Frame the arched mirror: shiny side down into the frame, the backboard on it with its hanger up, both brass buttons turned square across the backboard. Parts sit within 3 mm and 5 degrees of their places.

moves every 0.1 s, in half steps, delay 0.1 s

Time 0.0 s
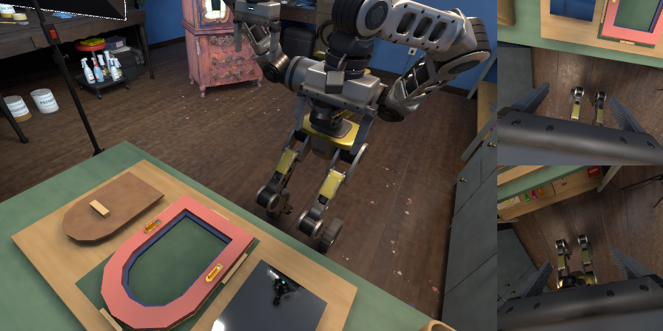C541 R507560434500600500422500563110e488529500 L541574352500600500422500563110e605536381

hold
B501500504
B505500515
B511500530
L501502498 B516501545
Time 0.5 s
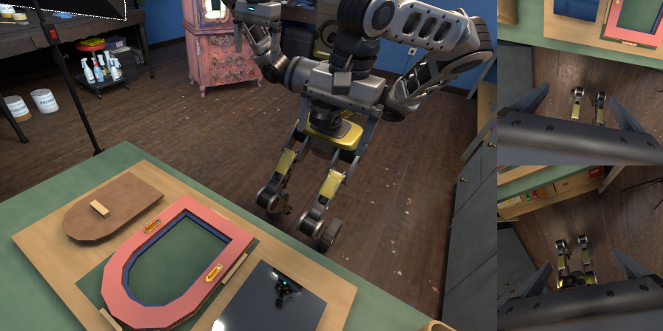C541 R507560431500600500420500560110e487529498 L544573350500600500420500560110e606536381

L502502497 B520501556
R502500497 L504500498 B523501565
B525501570
B525502572
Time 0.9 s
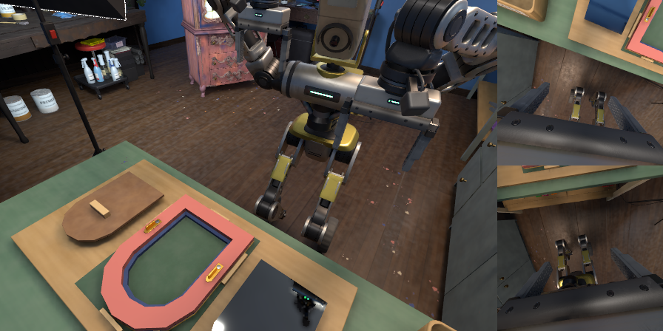C541 R511560411500600500411500546110e480529475 L562574338500600500411500546110e617536379

B525502571
B523502566
B520501558
B516501547
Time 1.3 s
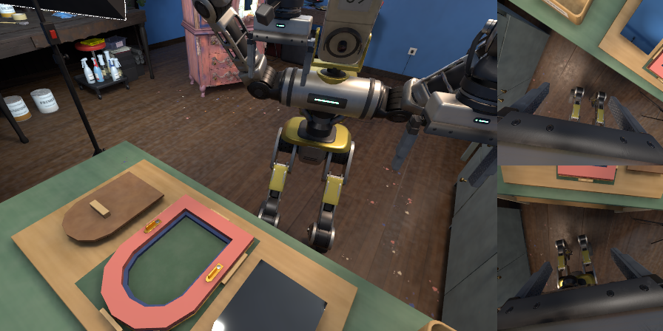C541 R521560387500600500403500524110e477529439 L587574327500600500403500524110e633536380

B511500534
R499500502 B506500519
R498500503 L497498501
hold
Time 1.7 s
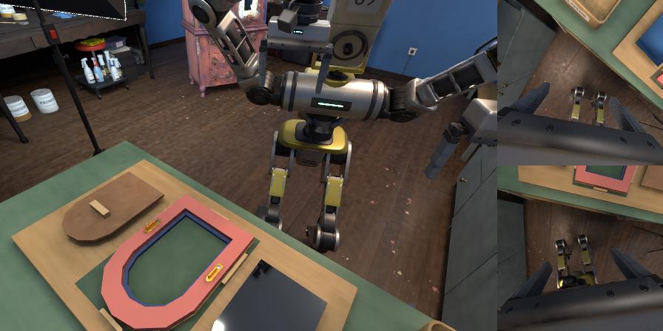C541 R525560380500600500402500518110e478529429 L596574325500600500402500518110e637536381

L497500501
hold
hold
R502508489498492503468
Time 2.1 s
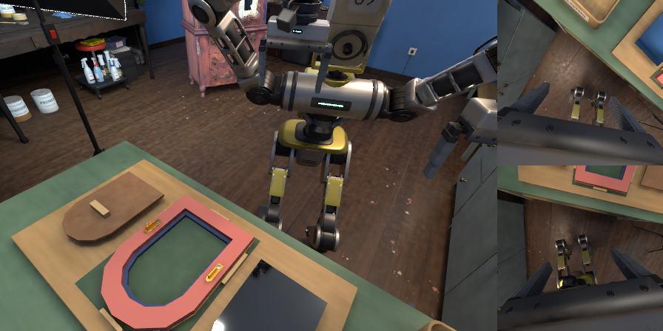C541 R525560381500600500402500518110e478529430 L595574325500600500402500518110e637536381

R503516476497482510500
R506526464494474513500
R507530458492470514500
R507530458491468515500
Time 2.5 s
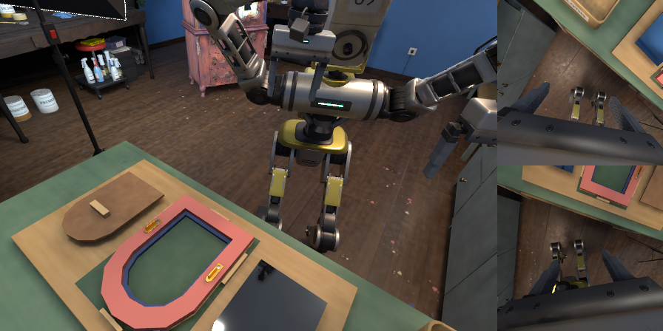C541 R526565374492600495400492501078e480529424 L595574325500600500402500518110e637536381

R507530458491468515500e516500477
R506530455489468514500e514502481
R506530455489468514500
R508530456489468514500
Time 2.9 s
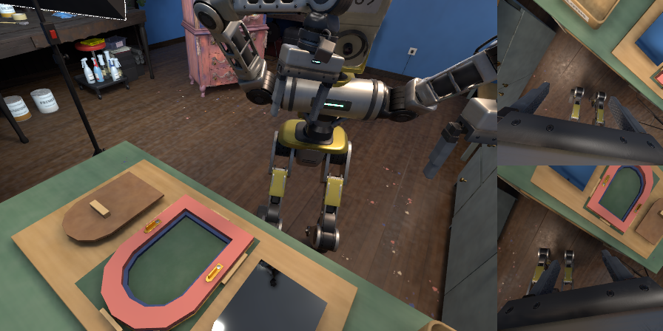C541 R527571366484598486404482481078e482530421 L595574325500600500402500518110e637536381

R508530456486468515500
R508530456485468514500
R508530456485470514500
R506530455485470514500e506504487
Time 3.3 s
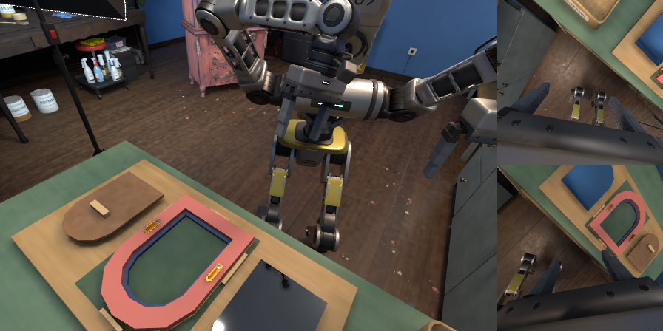C541 R529578356478594472414468461078e484532416 L595573325500600500402500518110e637536381

R506532455485470514500
R509532454482470515500
R510532452480472514500
R508532451480474514500
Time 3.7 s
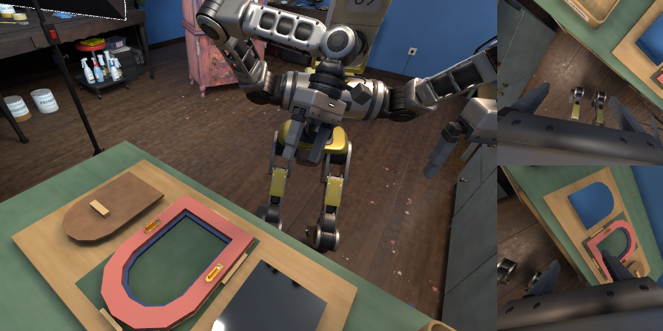C541 R531584346476587456428454448078e485533412 L595574325500600500402500518110e637536381

R508534451479474515500
R510536452476476516500
R508536451475478515500
R507536450474482517500e520504482
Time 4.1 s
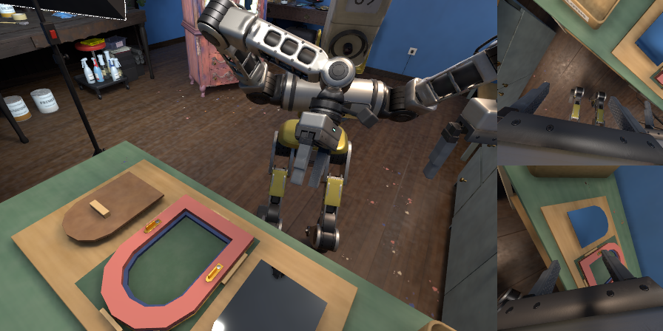C541 R533592335476575438445437445078e486536408 L595574325500600500402500518110e637536381

R507538450472486518500
R506538452470492522500
R502536454470496522500
R502534459472502523500
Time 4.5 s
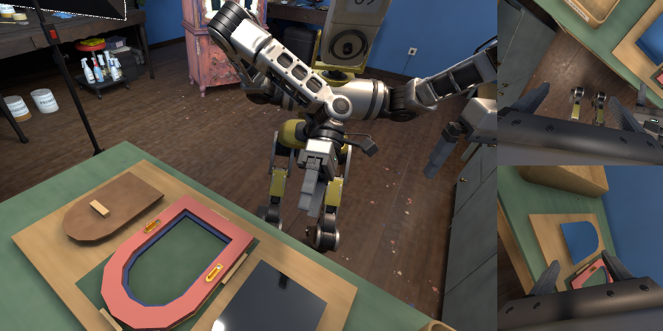C541 R534600325472557422460420456078e492537403 L595573325500600500402500518110e637536381

R499532462474506524500
R498530468476510525500
R495528474477514526500e561542457
R495526478479516527500e550556456
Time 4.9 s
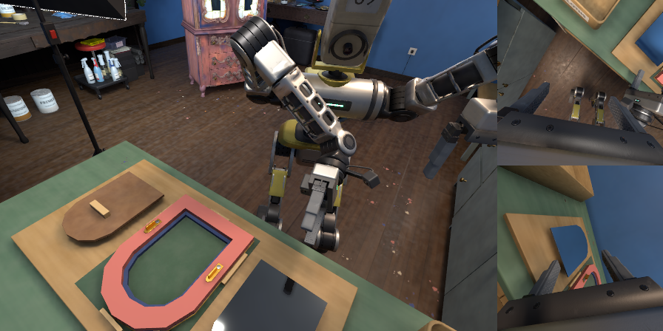C541 R533607317460535415474407474078e505542394 L595574325500600500402500518110e637536381

R494524482482518526500e540562457
R494518487487516522500e531556465
R495516492491512518500e524542475
R495520492495508511500e507538481
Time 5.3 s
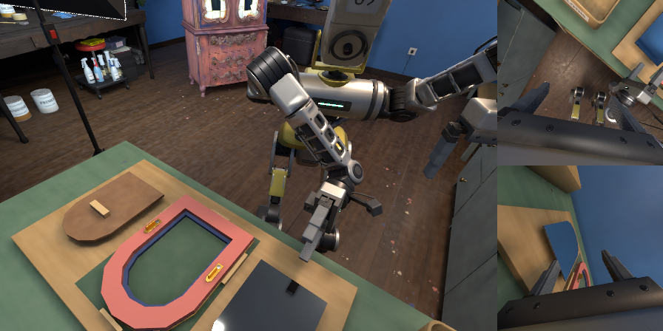C541 R532612313445516418489401488078e514554385 L595573325500600500402500518110e637536381

R496524491e492538483
R495518492500500500500e487524490
hold
hold
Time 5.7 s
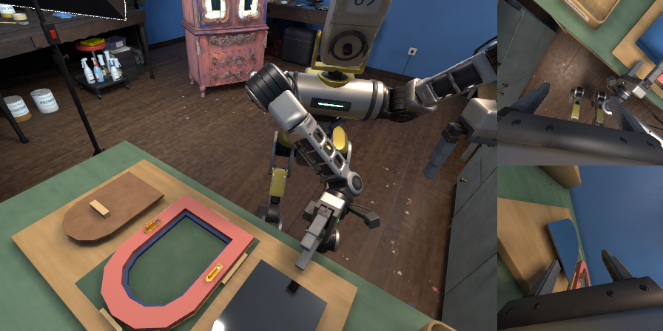C541 R531615312443513419492401489078e514561382 L595574325500600500402500518110e637536381

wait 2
R498502499
R498506496
R497508493
R497508493
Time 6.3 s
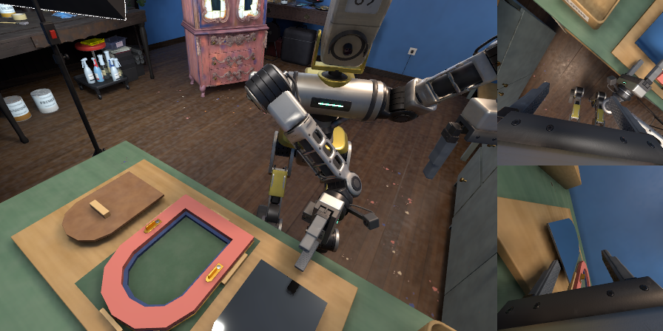C541 R531616311443513419492401489078e514562382 L595574325500600500402500518110e637536381

R496508495
R496508495
R499508495
R499508495
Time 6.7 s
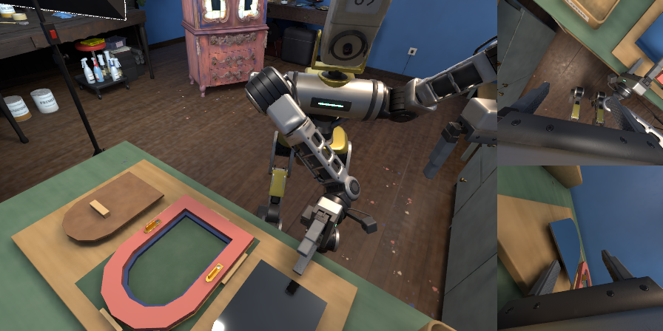C541 R530618310443513419492401489078e514563381 L595574325500600500402500518110e637536381

R498510496
R498510496
R498510496
R498508496
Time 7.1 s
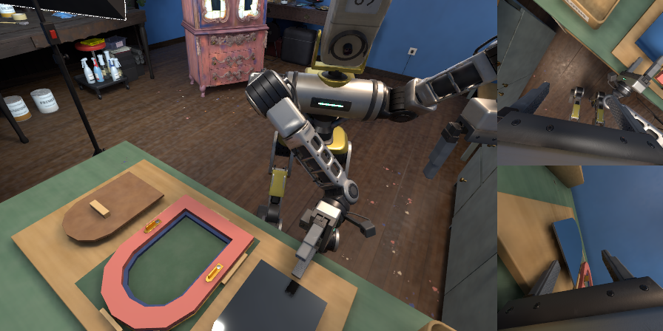C541 R530620309443513419492401489078e514565381 L595574325500600500402500518110e637536381

R498510499
R498514499
R498500499
hold
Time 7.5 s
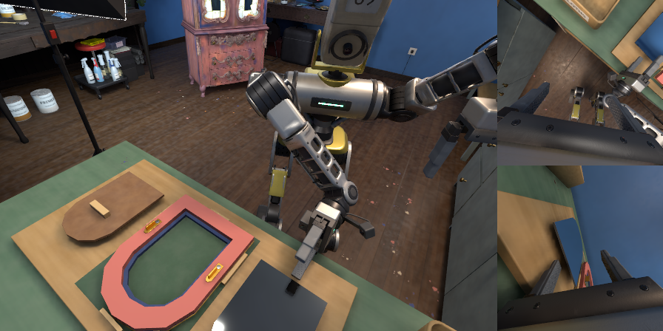C541 R530620309443513419493401490076e515565380 L595573325500600500402500518110e637536381

hold
hold
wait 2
R494500491
R487500483
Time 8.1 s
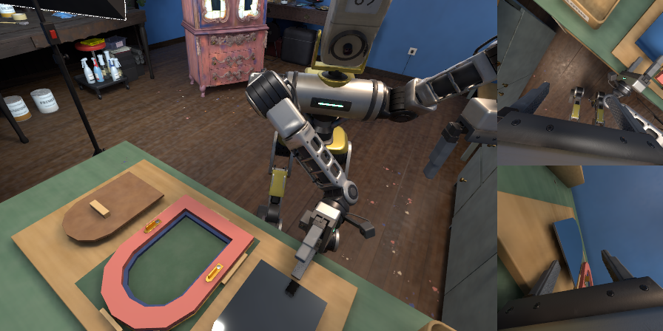C541 R530620309443513419492401489078e514565380 L595573325500600500402500518110e637536381

R481500474
R480500471
R481500474
R486500480
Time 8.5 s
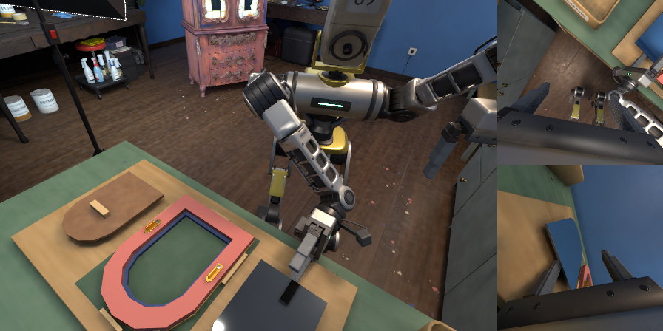C541 R525620303443513419492401489078e512566380 L595574325500600500402500518110e637536381

R492500486
R495500492
hold
hold
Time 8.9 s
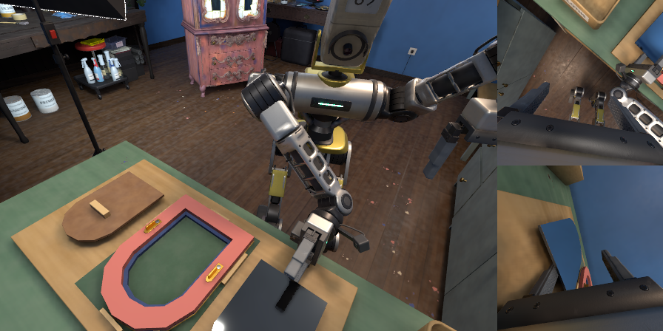C541 R524620301443513419492401489078e512566380 L595573325500600500402500518110e637536381

R500500500500500500460
R500500500500500500460
R500500500500500500460
R500500500500500500462
